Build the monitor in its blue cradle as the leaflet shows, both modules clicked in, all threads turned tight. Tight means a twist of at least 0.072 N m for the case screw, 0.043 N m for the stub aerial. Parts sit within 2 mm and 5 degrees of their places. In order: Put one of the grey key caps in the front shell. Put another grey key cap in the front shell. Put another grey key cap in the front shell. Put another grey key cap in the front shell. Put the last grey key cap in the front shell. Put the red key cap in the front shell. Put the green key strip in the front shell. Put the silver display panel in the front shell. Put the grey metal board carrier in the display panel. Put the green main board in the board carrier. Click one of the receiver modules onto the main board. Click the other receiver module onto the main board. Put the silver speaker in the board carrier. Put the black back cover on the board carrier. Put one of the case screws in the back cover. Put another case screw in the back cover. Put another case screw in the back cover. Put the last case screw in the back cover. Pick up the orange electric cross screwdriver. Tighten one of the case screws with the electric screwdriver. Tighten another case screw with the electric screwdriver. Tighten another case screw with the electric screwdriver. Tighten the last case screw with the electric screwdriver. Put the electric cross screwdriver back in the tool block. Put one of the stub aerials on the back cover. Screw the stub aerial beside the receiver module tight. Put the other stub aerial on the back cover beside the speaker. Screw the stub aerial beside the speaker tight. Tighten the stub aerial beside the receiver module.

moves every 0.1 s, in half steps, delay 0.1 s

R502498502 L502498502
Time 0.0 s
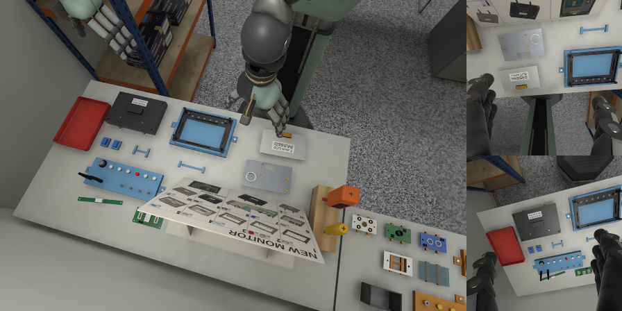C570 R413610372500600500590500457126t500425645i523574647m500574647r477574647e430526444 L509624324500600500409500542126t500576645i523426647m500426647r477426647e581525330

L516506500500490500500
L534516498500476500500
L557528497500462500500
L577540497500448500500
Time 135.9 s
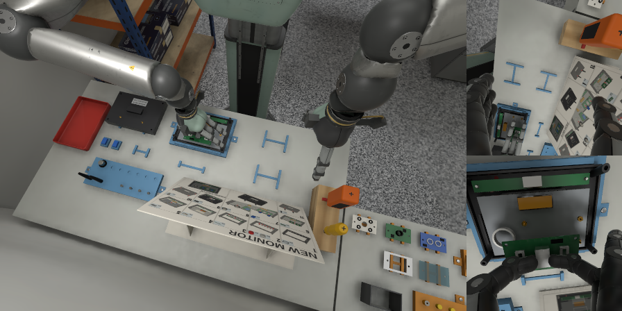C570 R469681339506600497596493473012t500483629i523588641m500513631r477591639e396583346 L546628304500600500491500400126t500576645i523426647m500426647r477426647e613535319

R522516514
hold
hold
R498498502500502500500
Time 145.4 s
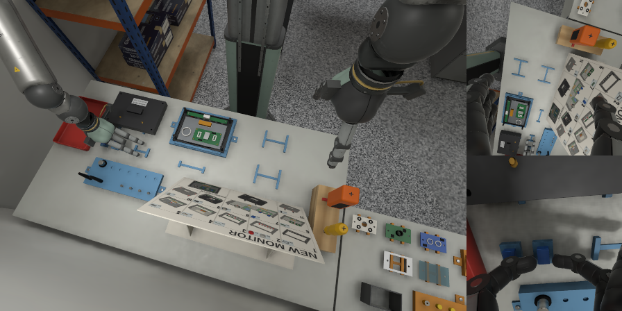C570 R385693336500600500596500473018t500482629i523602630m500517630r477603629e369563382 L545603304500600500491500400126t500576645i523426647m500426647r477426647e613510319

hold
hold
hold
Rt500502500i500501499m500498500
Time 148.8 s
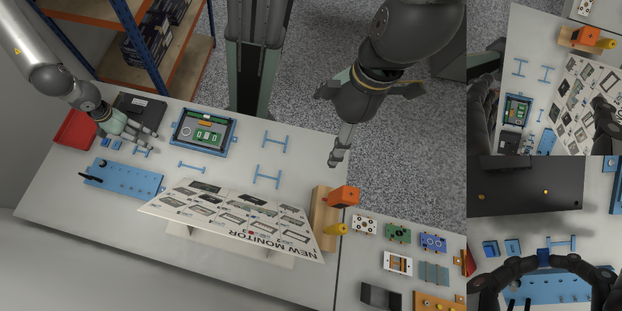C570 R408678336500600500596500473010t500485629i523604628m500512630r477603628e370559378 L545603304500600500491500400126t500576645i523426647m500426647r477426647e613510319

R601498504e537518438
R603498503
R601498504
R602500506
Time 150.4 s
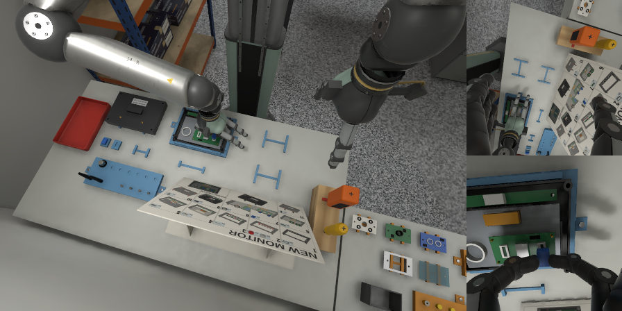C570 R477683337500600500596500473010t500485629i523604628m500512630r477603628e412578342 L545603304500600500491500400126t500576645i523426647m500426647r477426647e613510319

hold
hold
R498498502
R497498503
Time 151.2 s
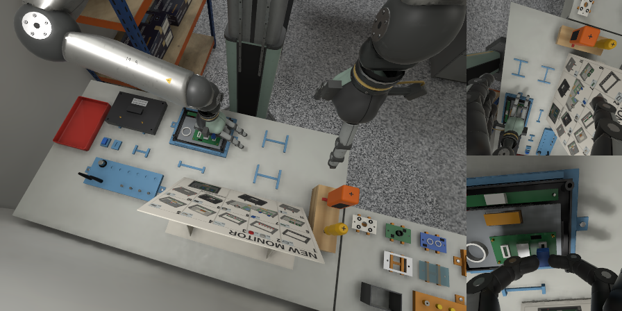C570 R477683337500600500596500473010t500485629i523604628m500512630r477603628e412578343 L546603304500600500491500400126t500576645i523426647m500426647r477426647e613510319

R497518503
R497516503500502500500
R498508502
R500506502
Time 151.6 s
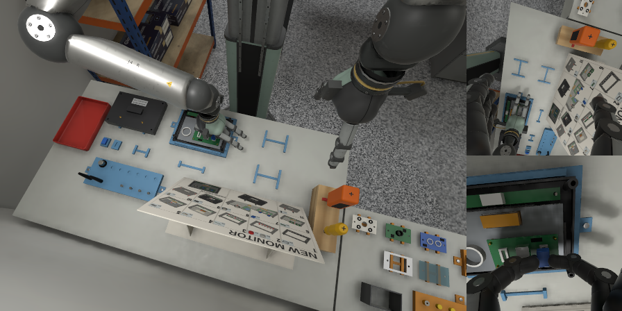C570 R477686338499600500596501471010t500485629i523604628m500512630r477603628e412580343 L546603304500600500491500400126t500576645i523426647m500426647r477426647e613510319

R500504502
R498502502
hold
hold
R498504502
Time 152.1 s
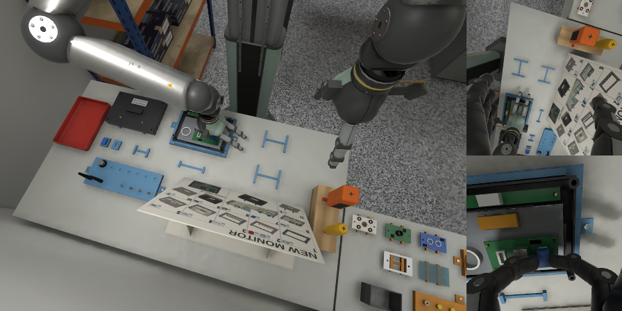C570 R477687337499600500596500471010t500485629i523604628m500512630r477603628e412580344 L546603304500600500491500400126t500576645i523426647m500426647r477426647e613510319

R498510502
R498512502
R498514502
R498514502
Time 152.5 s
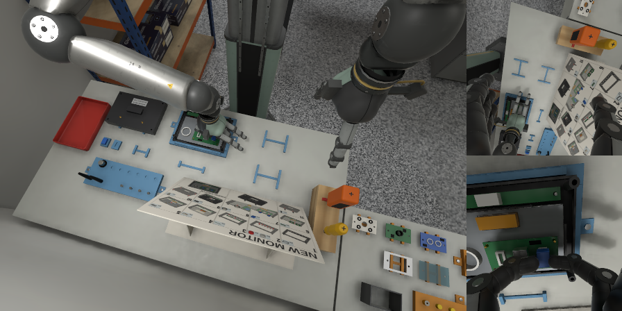C570 R477687337499600500596500471010t500484628i523604628m500513629r477603628e413580344 L546603304500600500491500400126t500576645i523426647m500426647r477426647e613510319

R498514502
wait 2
R499506504
R499500504
R499494504
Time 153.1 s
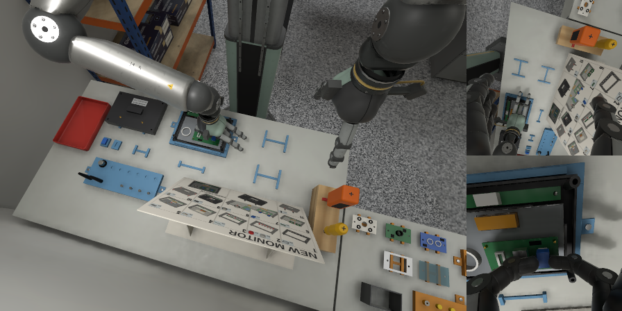C570 R477687337499600500596500471010t500484628i523604628m500513629r477603628e413580344 L546604304500600500491500400126t500576645i523426647m500426647r477426647e613511319

R499490504
hold
hold
R498498502
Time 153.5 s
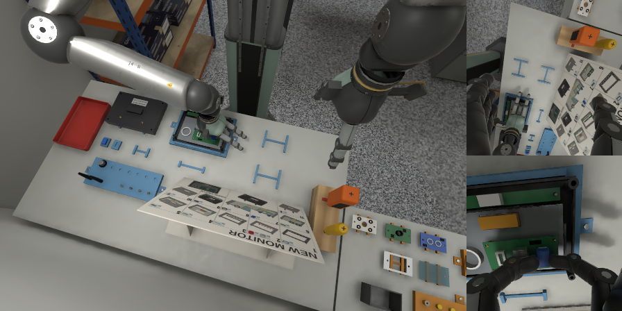C570 R477686338499600500596501471010t500485629i523604628m500512630r477603628e412580344 L546603304500600500491500400126t500576645i523426647m500426647r477426647e613510319

hold
hold
R498502502
R498504502
R498504502
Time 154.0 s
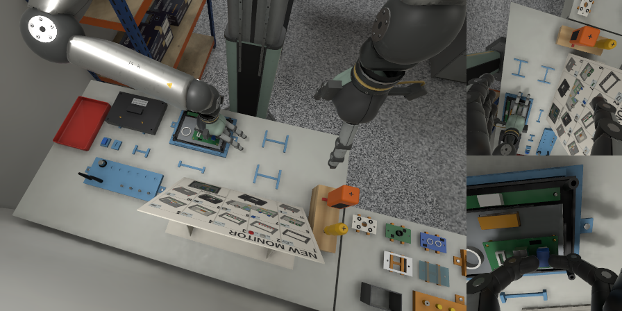C570 R477687338500600500596501471010t500485629i523604628m500512630r477603628e412580344 L546603304500600500491500400126t500576645i523426647m500426647r477426647e613510319

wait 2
Rt500504498m500495498
Rt500501499m500498499
Rt500499500m500501500
hold
Rt500499500
Rt500498500m500502500
Rt500496500m500504500
Rt500497500
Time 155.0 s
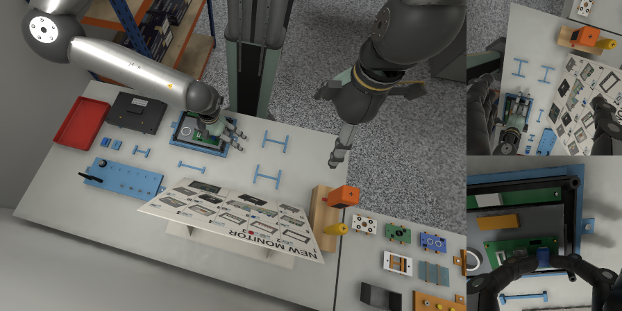C570 R477687338499600500596501471014t500483629i523604628m500515630r477603628e412580344 L546603304500600500491500400126t500576645i523426647m500426647r477426647e613510319

Ri500499501r500500501
hold
R500496502r500499501
R498484502
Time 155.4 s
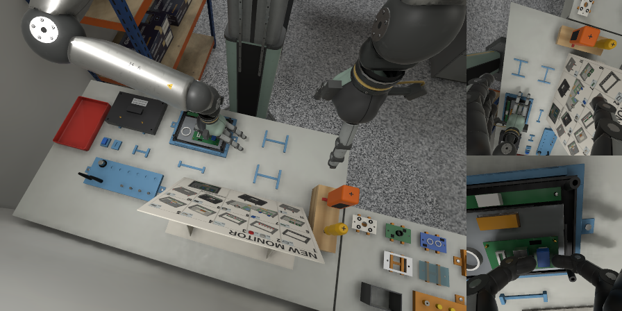C570 R477687338499600500596501471018t500481629i523603628m500517630r477604628e412580344 L546603304500600500491500400126t500576645i523426647m500426647r477426647e613510319

R498474502
R498482502
hold
hold
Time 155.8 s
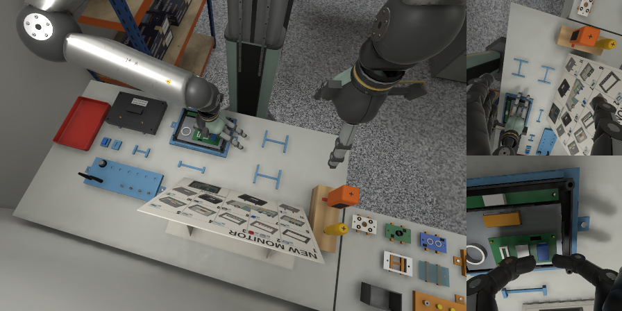C570 R477683338500600500596500471018t500481629i523603629m500517630r477603629e412579343 L546603304500600500491500400126t500576645i523426647m500426647r477426647e613510319

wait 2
R482490502t500501500
R462482503e467478508
R435486502e445472519
R413494503e430474534
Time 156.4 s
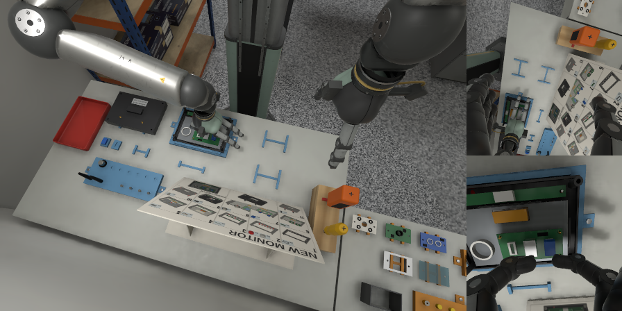C570 R469681338499600500596501471018t500481629i523603629m500517630r477603629e405575345 L546604304500600500491500400126t500576645i523426647m500426647r477426647e613510319

R402498504e422474544
R400498502e425472550
R400500504e430472553
R402500504
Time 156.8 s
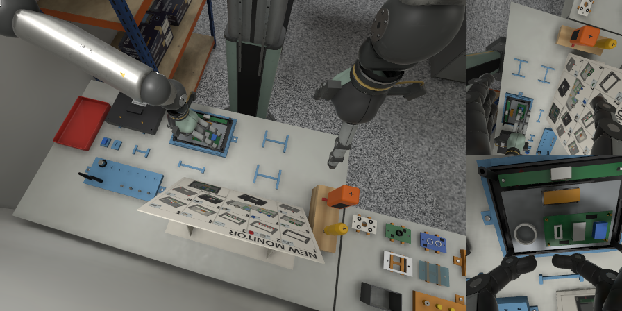C570 R450681338500600500596500471018t500482629i523603629m500517630r477603629e388569356 L545603304500600500491500400126t500576645i523426647m500426647r477426647e613510319

R400498502
R398498503
R402500504
R402500502e461472552
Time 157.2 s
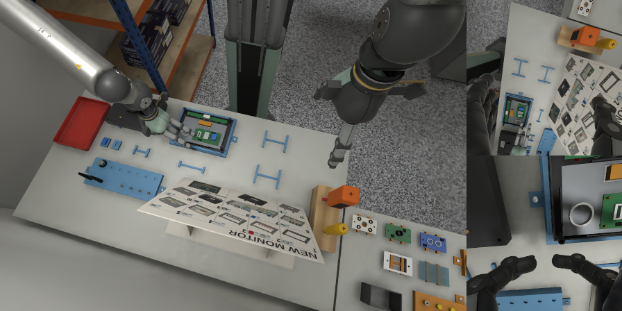C570 R425681338500600500596500471018t500482629i523603629m500517630r477603629e375564370 L545603304500600500491500400126t500576645i523426647m500426647r477426647e613510319

R402500502e467472546
R402498502
R402498502
R402500504
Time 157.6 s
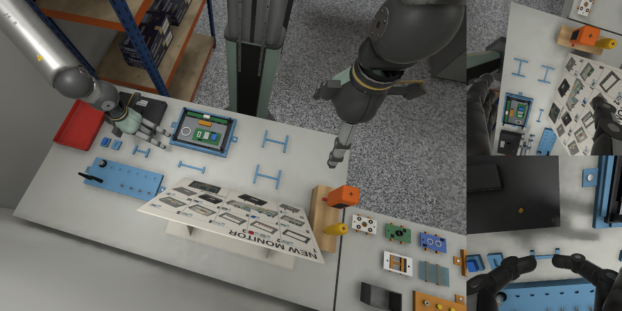C570 R403681339500600500596500471018t500482629i523603629m500517630r477603629e369558381 L545603304500600500491500400126t500576645i523426647m500426647r477426647e613510319

R402500504498498500500
R402500502
R404504501e493492516
R414514501e498496502
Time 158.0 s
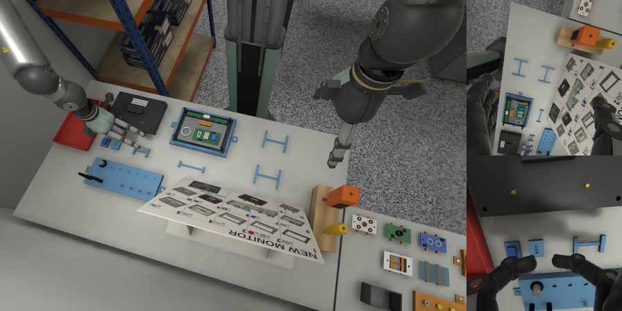C570 R384681339500600500596500472018t500482629i523603629m500517630r477603629e365556389 L545603304500600500491500400126t500576645i523426647m500426647r477426647e613510319

R445530502
R476540503 L502500502
R497528503
hold
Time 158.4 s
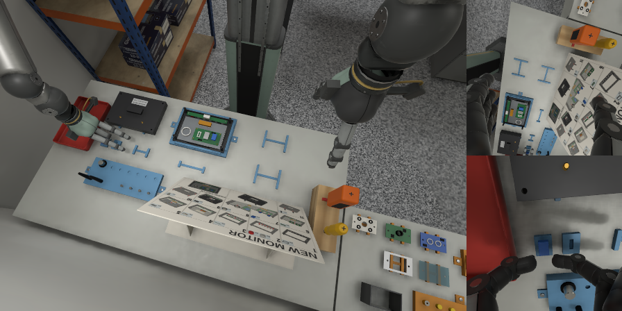C570 R373689339500600500596500472018t500482629i523603629m500517630r477603629e366559387 L545603304500600500491500400126t500576645i523426647m500426647r477426647e613510319

hold
hold
hold
hold
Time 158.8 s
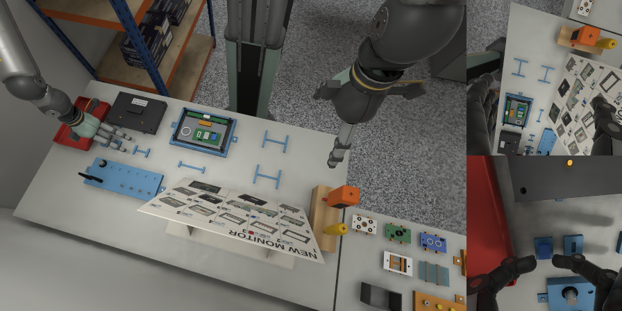C570 R374689339500600500596500472018t500482629i523603629m500517630r477603629e366559387 L545603304500600500491500400126t500576645i523426647m500426647r477426647e613510319

R502498500
hold
hold
hold
R502510502
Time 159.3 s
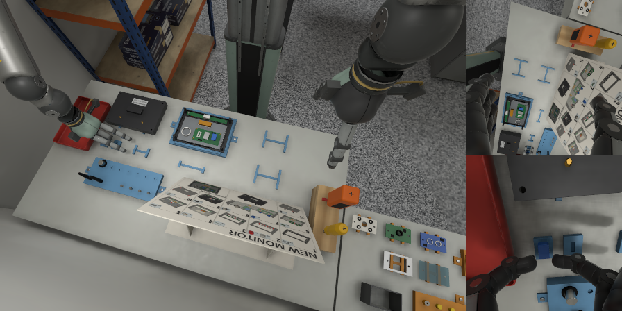C570 R374689339500600500596500472018t500482629i523603629m500517630r477603629e366559387 L545603304500600500491500400126t500576645i523426647m500426647r477426647e613510319

R502520500
R502520502
R502514502
R500506500500500500500
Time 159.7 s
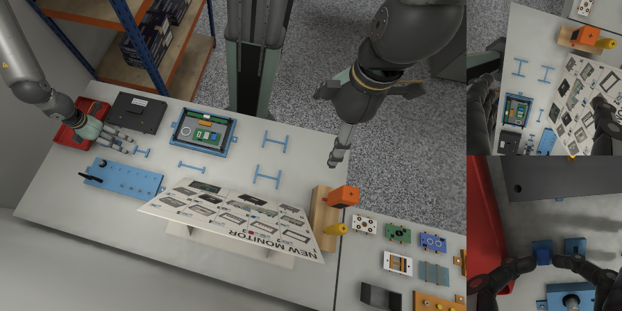C570 R374693339500600500596500472018t500482629i523603629m500517630r477603629e368561385 L545603304500600500491500400126t500576645i523426647m500426647r477426647e613510319

hold
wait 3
Rt500503500m500497500
Rt500505500m500495500
hold
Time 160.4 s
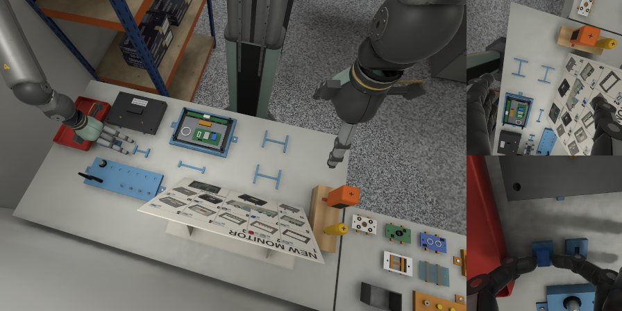C570 R374693339500600500596500472013t500484629i523603629m500515630r477603629e368562385 L545603304500600500491500400126t500576645i523426647m500426647r477426647e613510319

Rt500504500m500495500
Rt500501499i500499501m500495498r500499501
Rt500501498i500497503m500495497r500497503
Rt500503498i500496503m500494497r500496503
Ri500495504r500495504
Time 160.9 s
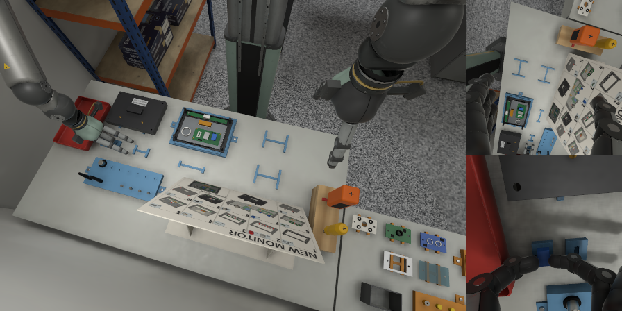C570 R374693339500600500596500472010t500485629i523600631m500512630r477600631e368562385 L545603304500600500491500400126t500576645i523426647m500426647r477426647e613510319

Rt500504498i500496503m500494497r500496503
Rt500505498i500497503m500493497r500497503
hold
Ri500507494r500507494
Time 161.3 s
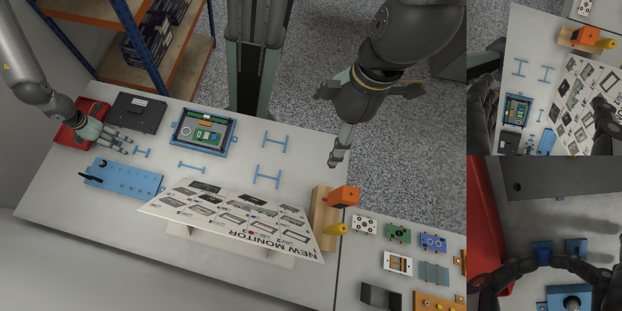C570 R374693339500600500596500472010t500485629i523597634m500513630r477597634e368562385 L545603304500600500491500400126t500576645i523426647m500426647r477426647e613510319

Ri500507494m500492496
hold
hold
hold
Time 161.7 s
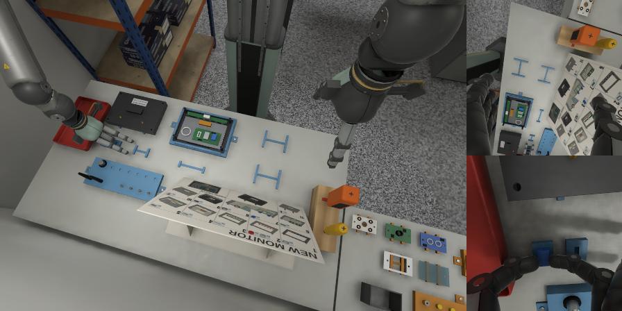C570 R374693339500600500596500472010t500485629i523604628m500513630r477604628e368562385 L545603304500600500491500400126t500576645i523426647m500426647r477426647e613510319

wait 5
R502486502
R502470502500498500500
R506448501500494500500
R517434502500484500500
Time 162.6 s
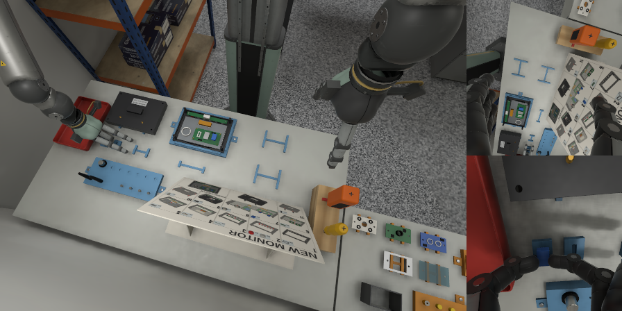C570 R374689339500600500596500473010t500485629i523604628m500512630r477604628e366558388 L545603304500600500491500400126t500576645i523426647m500426647r477426647e613510319

R540446503500458500500e491480516
R565472506500434500500e501494494
R577490505500424500500
R578496501500424500500
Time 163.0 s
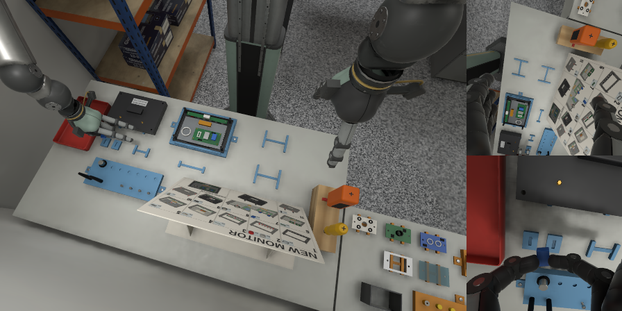C570 R384680340500600500599500510010t500485629i523604628m500512630r477604628e365555388 L545603305500600500491500400126t500576645i523426647m500426647r477426647e613510319

R577498503500424500500
R577500505500424500500e513512468
R579498505500424500500e515516468
R579498507500422500500e519512459
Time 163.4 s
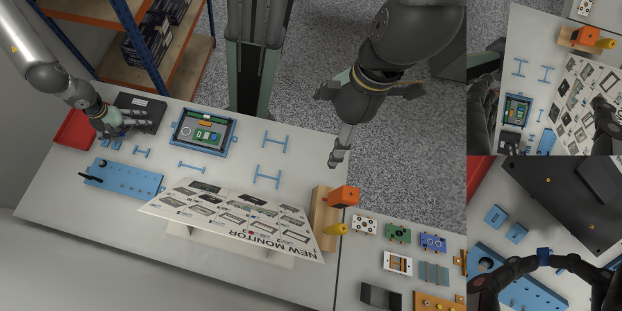C570 R401680340500600500577500564010t500485629i523604628m500512630r477604628e368557382 L545604304500600500491500400126t500576645i523426647m500426647r477426647e613510319

R575498506500424500500e523504450
R575500504500424500500
R579498503500422500500
R577498505500424500500e530522458
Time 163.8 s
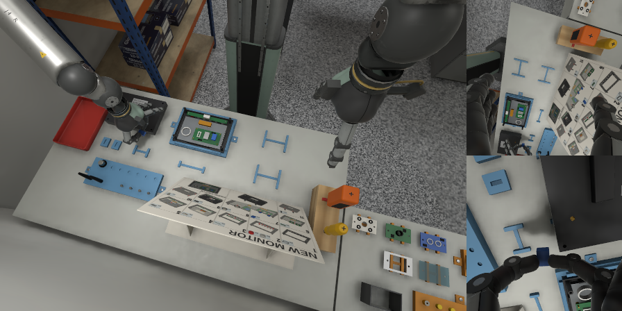C570 R418680340500600500528500596010t500485629i523604628m500512630r477604628e374558371 L545603304500600500491500400126t500576645i523426647m500426647r477426647e613510319

R577498505500424500500
R574500508500426500500
R575498506498426498500
R577498505500422498500
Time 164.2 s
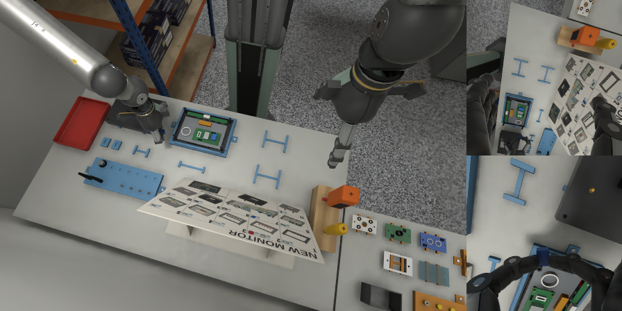C570 R435680341499600500471499596010t500485629i523604628m500512630r477604628e382562360 L545603304500600500491500400126t500576645i523426647m500426647r477426647e613510319

R577498503500422500500
R575498506500424500500e564498436
R575500506500424500500
R571504504498428500500
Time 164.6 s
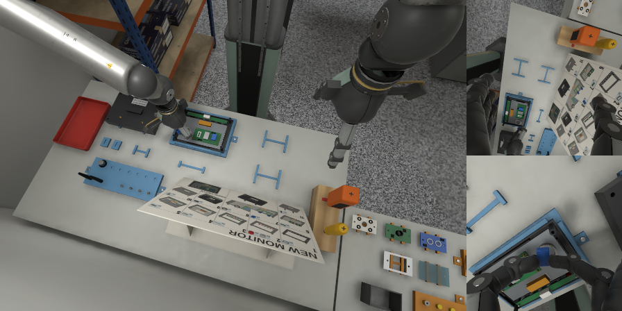C570 R452680341500600500422500563010t500485629i523604628m500512630r477604628e395562347 L545604304500600500491500400126t500576645i523426647m500426647r477426647e613510319

R556518504498442500500e549528472
R536530504500464500500e528542496
R517522504500482498500e511530504
hold
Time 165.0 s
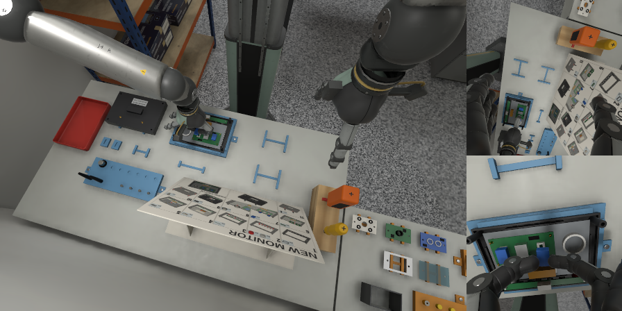C570 R463684342499600500404499528010t500485629i523604628m500512630r477604628e403569344 L546604304500600500491500400126t500576645i523426647m500426647r477426647e613510319

R498500502
hold
hold
hold
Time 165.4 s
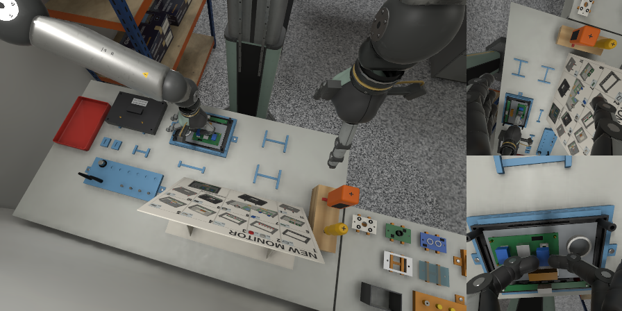C570 R463685342500600499404500528010t500485629i523604628m500512630r477604628e403569344 L545603304500600500491500400126t500576645i523426647m500426647r477426647e613511319

R499500504
R497500505
hold
hold
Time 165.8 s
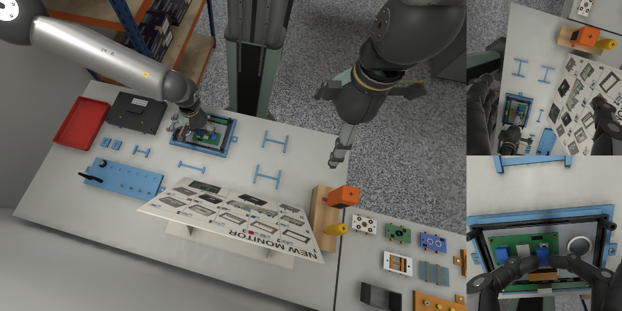C570 R463685342500600499404500528010t500485629i523604628m500512630r477604628e402569344 L546603304500600500491500400126t500576645i523426647m500426647r477426647e613511319

hold
R498502500500498500500
R498504500498496500500
R498506500
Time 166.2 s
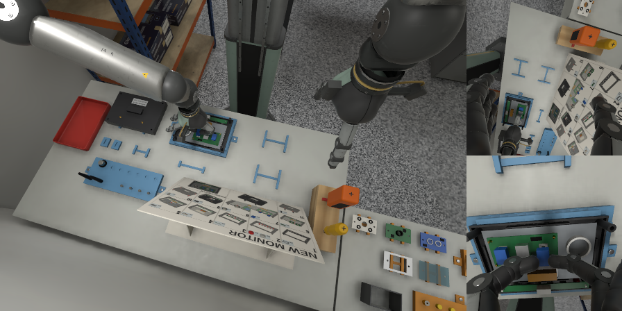C570 R462685342500600499404500527010t500485629i523604628m500512630r477604628e403569344 L546604304500600500491500400126t500576645i523426647m500426647r477426647e613511319

R498504502
R498504502
R498504502
hold
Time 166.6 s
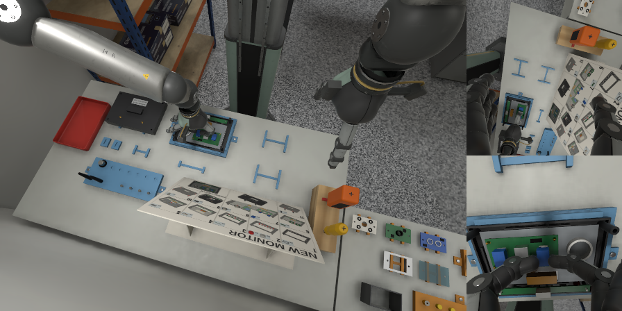C570 R462687342500600499404500526010t500485629i523604628m500512630r477604628e403570344 L546604304500600500491500400126t500576645i523426647m500426647r477426647e613511319

hold
R498504502
R498508502
R498510502
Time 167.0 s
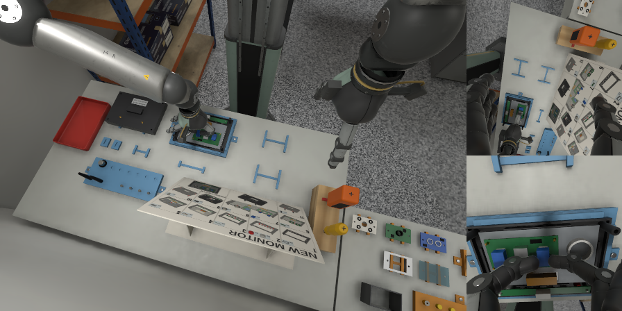C570 R462687342500600499404500526010t500485629i523604628m500513630r477604628e403570344 L546603304500600500491500400126t500576645i523426647m500426647r477426647e613510319

R498512502
R498514502
R498514502
hold
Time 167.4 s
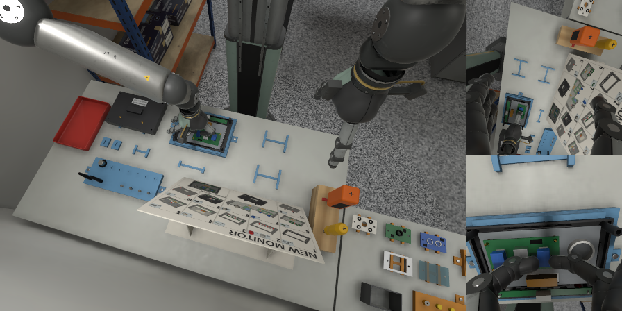C570 R462687341500600499404500526011t500485627i523604628m500513629r477604628e403570344 L546604304500600500491500400126t500576645i523426647m500426647r477426647e613511319

hold
R497506503
R497498503
R497494503
R498490502
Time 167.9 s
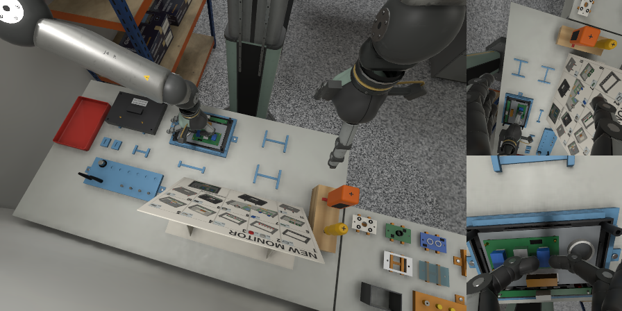C570 R462687342500600499404500526010t500485629i523604628m500513630r477604628e403570344 L546604304500600500491500400126t500576645i523426647m500426647r477426647e613511319

hold
hold
R498498502
R498498502
